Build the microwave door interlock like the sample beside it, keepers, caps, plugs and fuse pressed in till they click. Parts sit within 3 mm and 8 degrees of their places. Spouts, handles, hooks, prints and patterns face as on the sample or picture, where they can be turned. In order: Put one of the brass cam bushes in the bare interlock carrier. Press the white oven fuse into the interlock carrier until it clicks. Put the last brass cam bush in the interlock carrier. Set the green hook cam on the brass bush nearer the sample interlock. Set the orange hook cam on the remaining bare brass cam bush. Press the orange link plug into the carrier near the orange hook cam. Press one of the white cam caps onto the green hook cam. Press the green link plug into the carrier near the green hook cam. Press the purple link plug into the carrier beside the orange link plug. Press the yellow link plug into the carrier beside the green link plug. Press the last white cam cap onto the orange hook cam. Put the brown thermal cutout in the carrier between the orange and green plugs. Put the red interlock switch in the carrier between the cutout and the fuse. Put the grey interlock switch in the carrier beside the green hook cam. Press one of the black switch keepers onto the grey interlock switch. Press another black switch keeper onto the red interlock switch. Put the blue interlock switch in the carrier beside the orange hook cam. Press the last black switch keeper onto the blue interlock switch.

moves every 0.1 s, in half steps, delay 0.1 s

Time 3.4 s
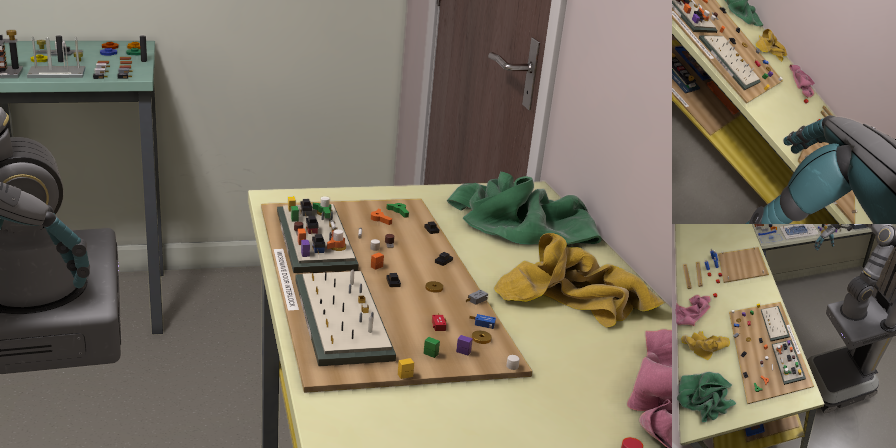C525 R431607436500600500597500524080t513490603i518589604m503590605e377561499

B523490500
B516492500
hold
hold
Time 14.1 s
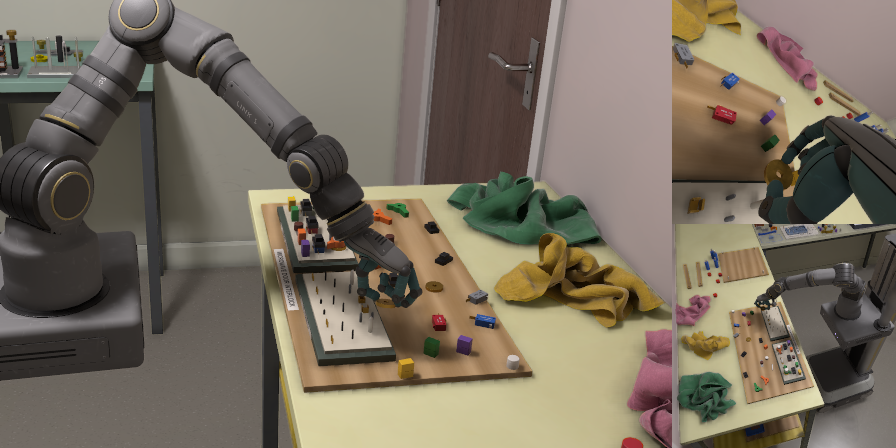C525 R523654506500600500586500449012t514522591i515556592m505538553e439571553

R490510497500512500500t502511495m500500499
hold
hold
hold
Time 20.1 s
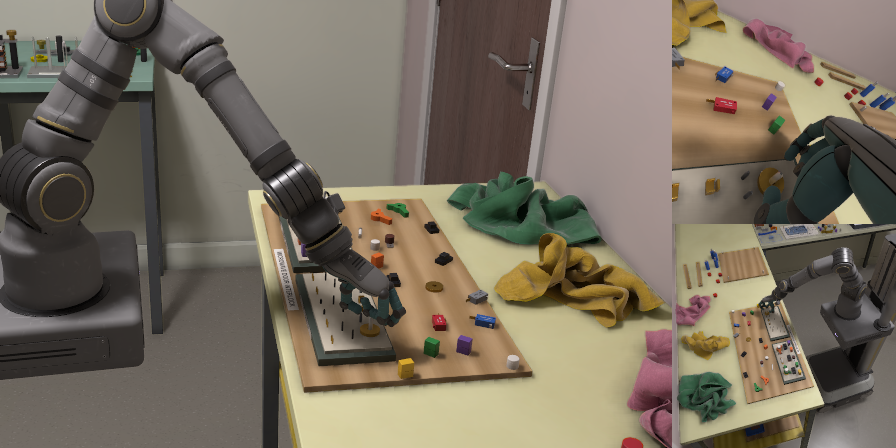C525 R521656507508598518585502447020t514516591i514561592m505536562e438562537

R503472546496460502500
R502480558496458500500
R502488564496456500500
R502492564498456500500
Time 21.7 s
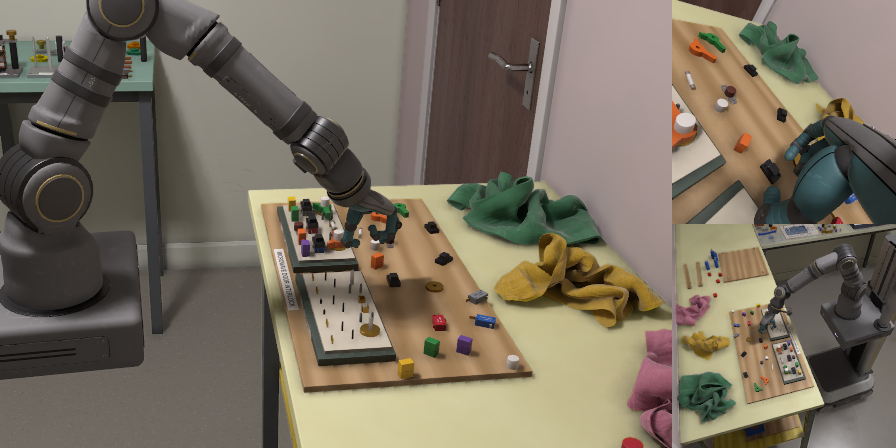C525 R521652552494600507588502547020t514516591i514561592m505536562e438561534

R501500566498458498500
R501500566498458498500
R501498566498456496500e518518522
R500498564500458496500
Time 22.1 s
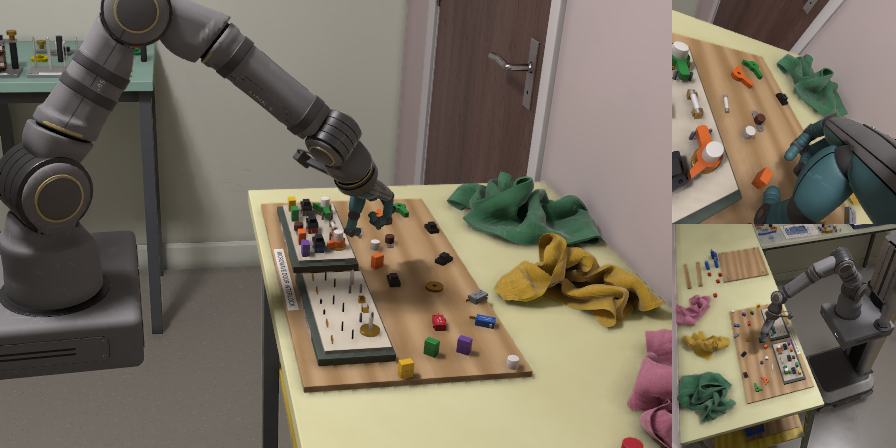C525 R522652563494600504573502569020t514516591i514561592m505536562e441563537

R500498564500458496500
R500500564500458496500
R500502564498456496500
R500504564500456496500
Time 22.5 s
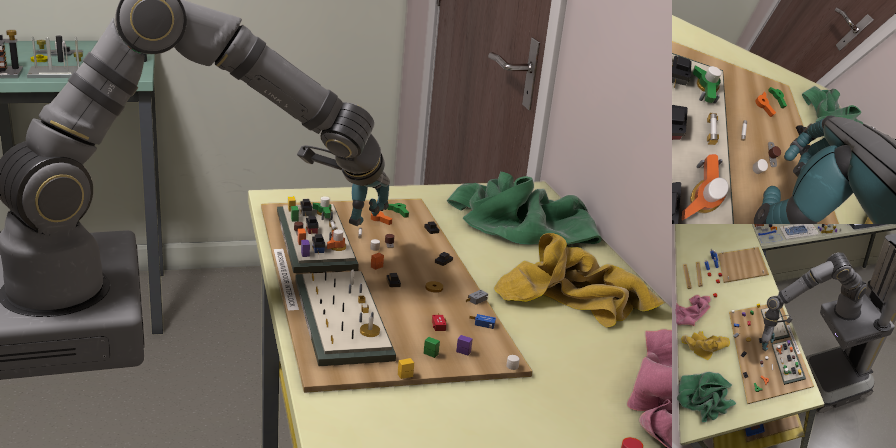C525 R522652575496600502552501585020t514516591i514561592m505536562e445567540

R500506564500458496500
R500510560500458498500
R500512556500458496500
R501518546500456496500
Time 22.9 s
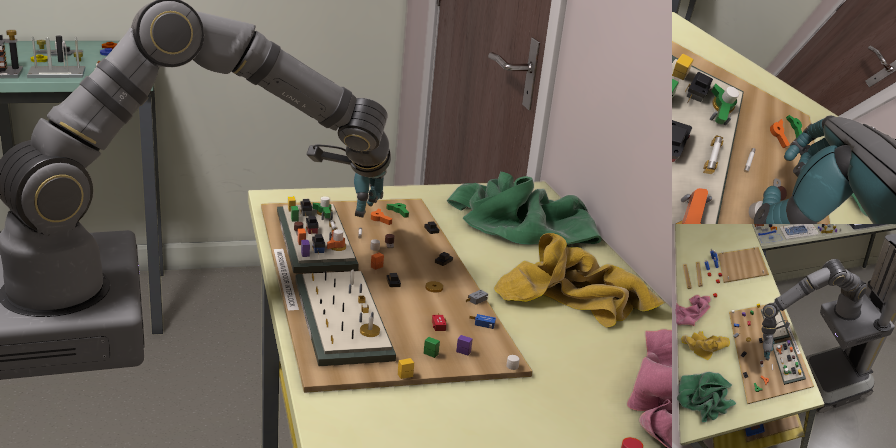C525 R522653586498600500528501596020t514516591i514561592m505536562e450573544

R502524536502458496500
R500532524502466498500
R499540512502478498500
R500538502
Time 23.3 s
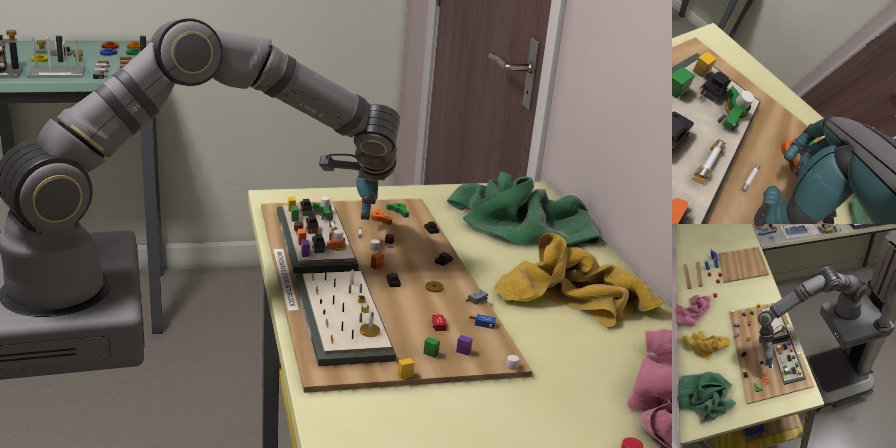C525 R522659591500600500506500600020t514516591i514561592m505536562e455579545

hold
hold
hold
hold
hold
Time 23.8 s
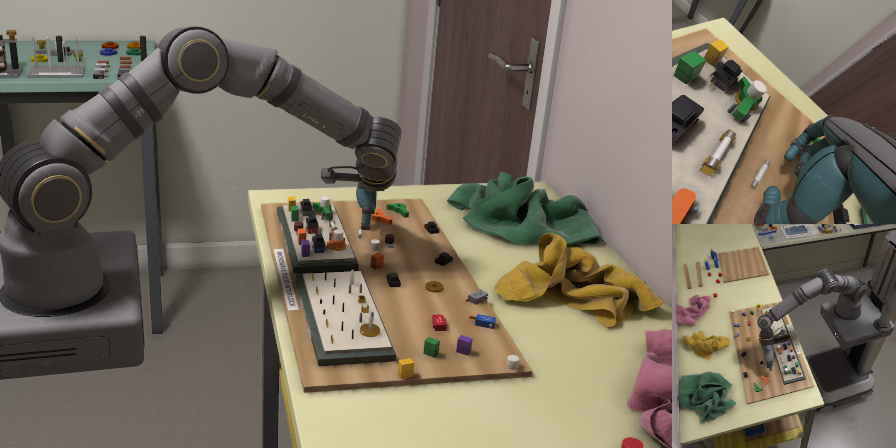C525 R522662591500600500505500600020t514516591i514561592m505536562e456581546

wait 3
R496508500t499497500i499504500
R492516501500498500500e499506510
R490524503
R490522503500498500500
R492520501
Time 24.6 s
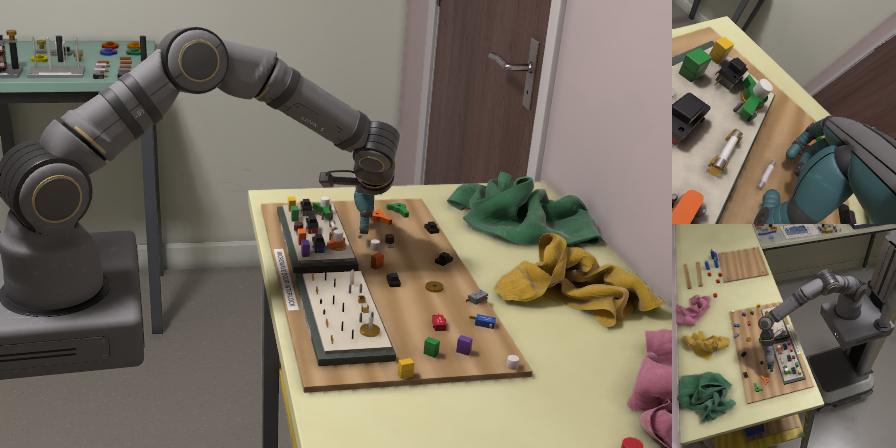C525 R520665592500600500504500600024t513514591i513565592m505536562e456582547

R496516498
R500514498
R500512498
hold
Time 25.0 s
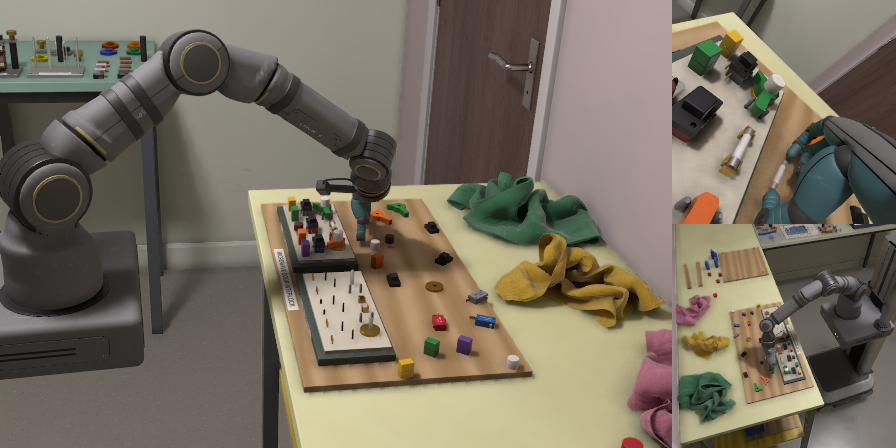C525 R520668592500600500504500600024t513514591i513565592m505536562e456582547

hold
hold
Rt501505499i501495500
hold
hold
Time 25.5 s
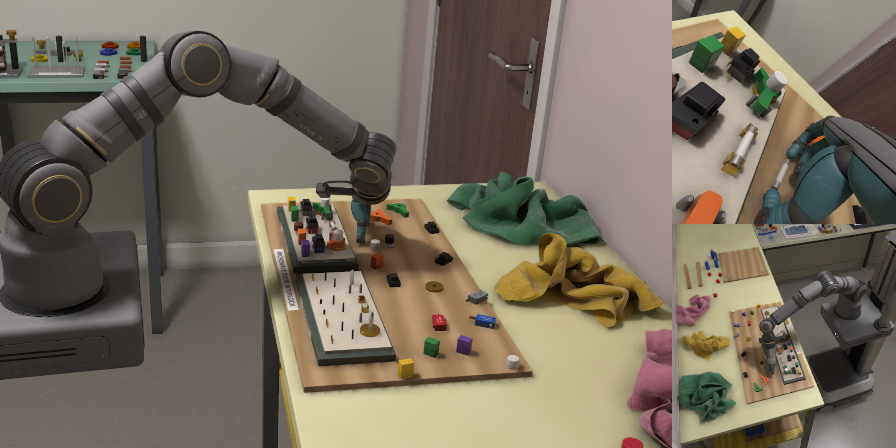C525 R520668592500600500504500600020t514517590i514563591m505536562e456582547

Rt500502500i500495500
Ri500495500
Rt500499500i500499500
R502502498i500499500m500500499
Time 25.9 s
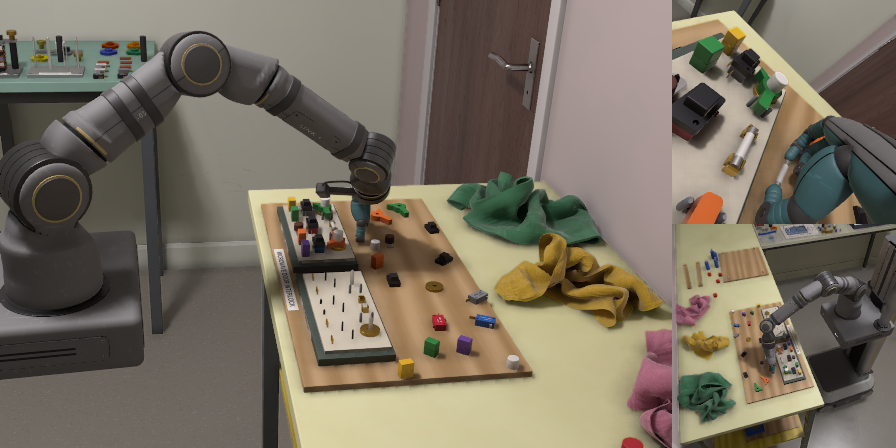C525 R520668592500600500504500600018t514518590i514560592m505536562e456582547

Rt500502499i501496498m500500498
Rt500504499i501495498m500500497
Rt500504499m500500497
Rt500506499i500494499m500500497
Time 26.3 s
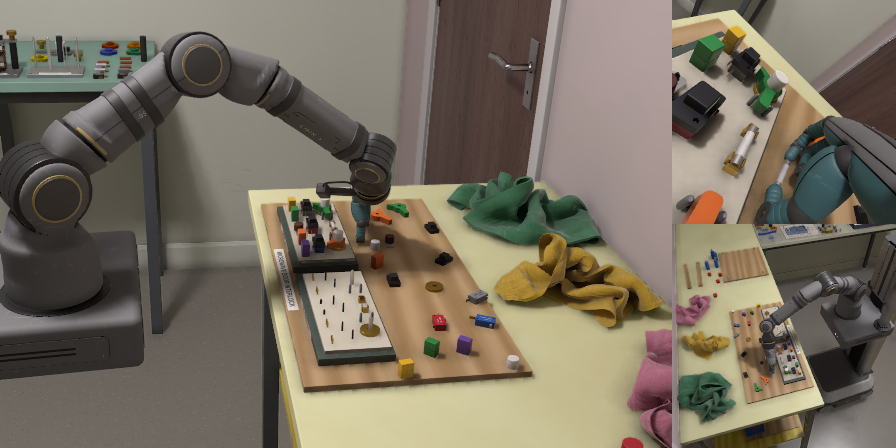C525 R520669592500600500504500600017t514518590i514559590m505536560e457583547

Rm500500497
Ri501494499
Rm500500497
hold
hold
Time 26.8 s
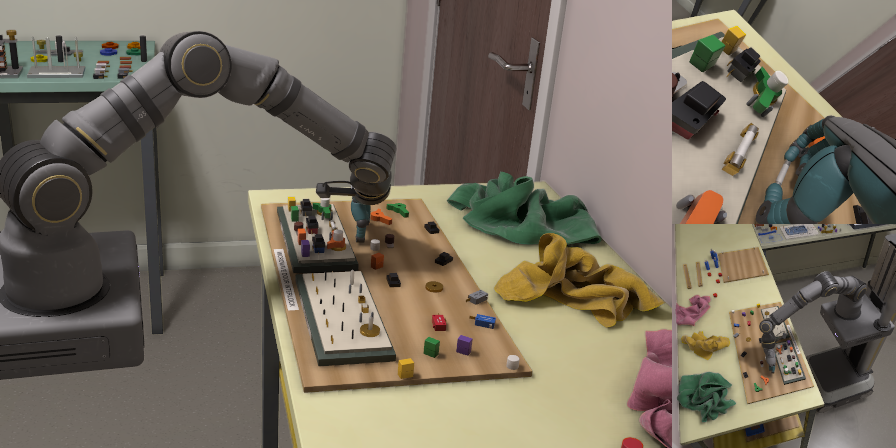C525 R520668592500600500504500600016t514519590i514559591m505536555e456583547

R500496498m500501498
R500490498
R500484500
R500476500
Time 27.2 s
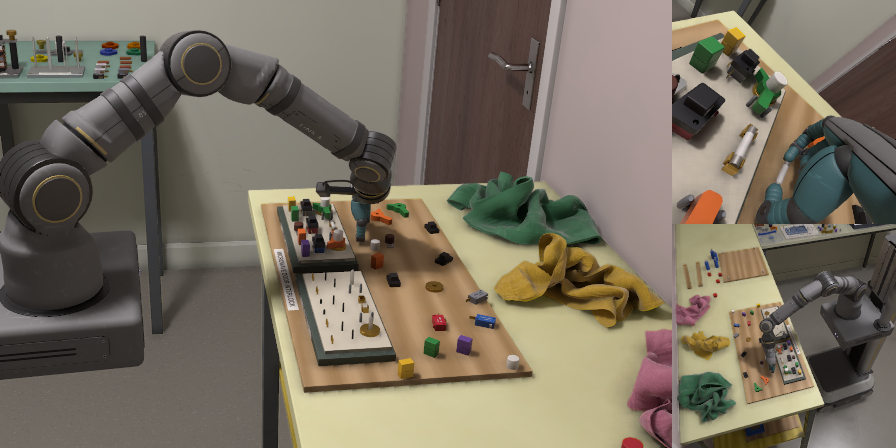C525 R520667592500600500504500600017t514519591i514559591m505537553e456582547

R500468500t501504499m500500499
R502458498t500502499i500497499
R506440499i500498500m500500501
R516430502m500500502
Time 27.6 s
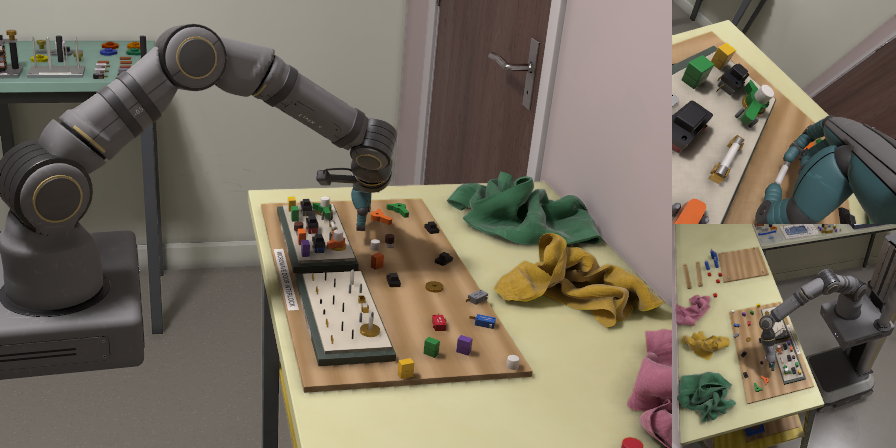C525 R520660592500600500504500600017t514519591i514559591m505537553e454579546

R547438507m500500503
R579460510500502500500t500502499i500496499
R596500512
R588534513t500503499i501495498
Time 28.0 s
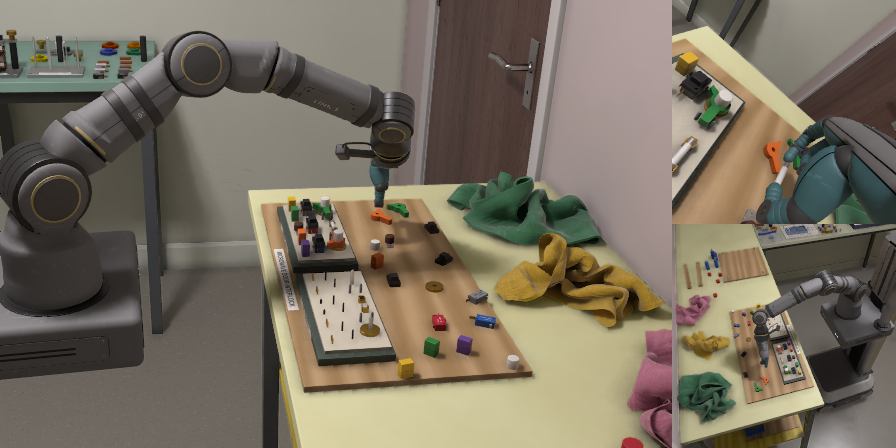C525 R531652594500600500505500600016t514519590i514559592m505537556e460587546

R559560508500502500500t500504499i501494498m500500499
R532570503
R512564501502502500500t500505499i501493498m500500498
R504552500t500505498
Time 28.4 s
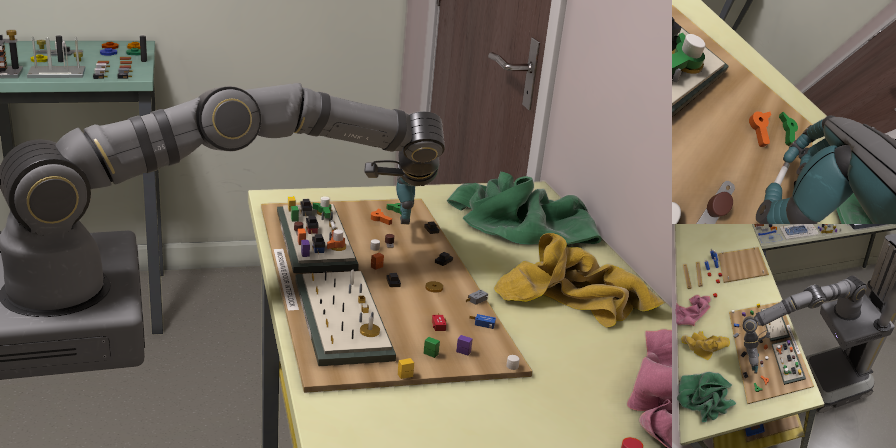C525 R539664595500600499506501600016t514519591i514559592m505537555e468603545

R500534500m500500498
R500520500t500506498
hold
hold
